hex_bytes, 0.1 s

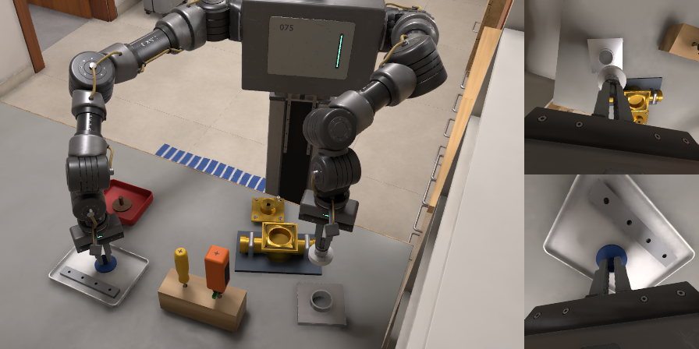R -357 1061 810, 0 100 0, -88 0 -47, 10. L 160 870 720, 0 100 0, -96 0 29, 8. Base. Camera 1094, 2 69 73, 100 -3 0

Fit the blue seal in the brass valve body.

8018007CD800800800FF3800800800800800800FF1800800800
